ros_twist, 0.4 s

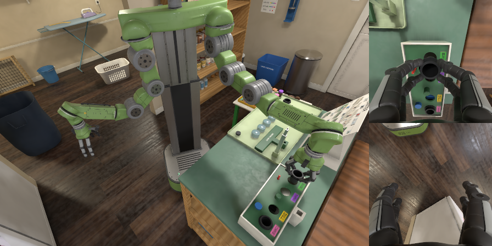R 189 -584 106, 0 0 -100, 100 -10 0, 126, tips 18 -74 147, 18 74 147, -18 74 147, -18 -74 147. L 669 349 149, -1 1 -100, 87 49 0, 27, tips 19 20 147, 18 -22 147, -18 -22 147, -18 21 146. Base. Camera 955 -158 853, -72 11 -69, 23 97 -8

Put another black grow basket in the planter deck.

right_twist: {linear: {x: -0.001, y: 0.001, z: 0.001}, angular: {x: 0.00, y: 0.00, z: 0.00}}
right_gripper: {position: 0.126}
right_thumb: {thumb_x: 0.000, thumb_y: 0.000, thumb_z: 0.000}
right_index: {index_x: 0.000, index_y: 0.000, index_z: 0.000}
right_middle: {middle_x: 0.000, middle_y: 0.000, middle_z: 0.000}
right_ring: {ring_x: 0.000, ring_y: 0.000, ring_z: 0.000}
left_twist: {linear: {x: -0.002, y: -0.001, z: -0.004}, angular: {x: 0.00, y: 0.00, z: 0.00}}
left_gripper: {position: 0.012}
left_thumb: {thumb_x: 0.000, thumb_y: 0.000, thumb_z: 0.000}
left_index: {index_x: 0.000, index_y: 0.000, index_z: 0.000}
left_middle: {middle_x: 0.000, middle_y: 0.000, middle_z: 0.000}
left_ring: {ring_x: 0.000, ring_y: 0.000, ring_z: 0.000}
cmd_vel: {linear: {x: 0.000, y: 0.000}, angular: {z: 0.000}}
